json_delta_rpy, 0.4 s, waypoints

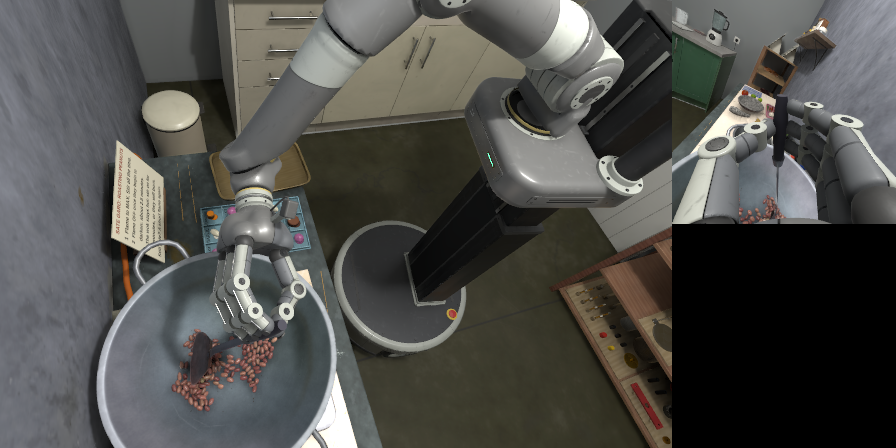R 610 373 421, -5 100 -5, 89 7 46, 9, tips 0 -22 175, 30 11 178, 0 11 178, -30 10 178. Base. Camera 615 505 950, -21 -47 -86, -98 11 18

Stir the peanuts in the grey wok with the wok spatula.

{"arm": {"position": {"x": -33.7, "y": 2.9, "z": 8.7}, "rotation": {"roll": 0.8, "pitch": 8.6, "yaw": 0.3}, "grip": 0.00, "thumb": {"thumb_x": 0.0, "thumb_y": 27.8, "thumb_z": -12.7}, "index": {"index_x": 0.0, "index_y": -16.4, "index_z": -7.5}, "middle": {"middle_x": 0.0, "middle_y": -18.8, "middle_z": -9.0}, "ring": {"ring_x": 0.0, "ring_y": -13.5, "ring_z": -6.2}}}
